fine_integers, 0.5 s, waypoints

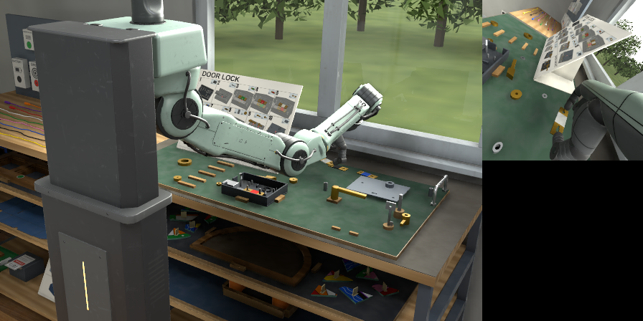R 771 -64 67, 0 0 -100, 38 92 0, 35, tips 20 19 134, 21 93 135, 8 53 76, -13 51 68. Base. Camera -800 -758 735, 78 51 -37, 55 -83 1
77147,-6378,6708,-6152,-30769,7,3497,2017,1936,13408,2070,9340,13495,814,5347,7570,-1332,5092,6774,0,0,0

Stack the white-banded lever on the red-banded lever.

71729,-3933,9391,-14374,-27723,-186,1993,2043,3240,13099,2262,7977,13116,814,5349,7561,-1330,5096,6765,3,0,4
